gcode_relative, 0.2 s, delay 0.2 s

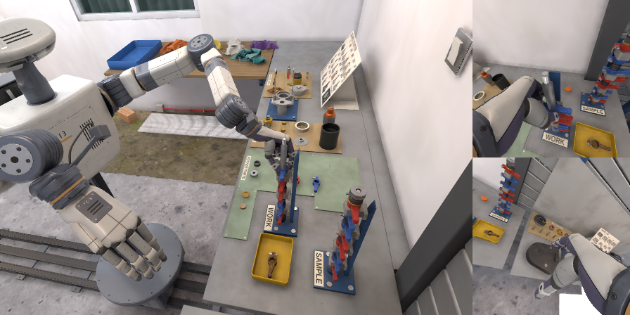R 589 -211 404, 0 0 -100, 100 0 0, 96, tips 15 -12 123, 21 106 124, 4 106 125, -13 107 122, -28 104 102. L 709 217 262, 38 -32 -87, -65 -76 0, 12, tips 15 -28 124, 15 -64 125, 7 -45 62, -10 -43 56, -22 -42 51. Camera 906 -331 833, -41 62 -67, 87 48 -9

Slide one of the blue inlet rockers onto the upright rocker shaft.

T2 G91 G1 X-0.3 Y-0.3 Z-0.7 A0.0 B0.0 C0.0 S0.0
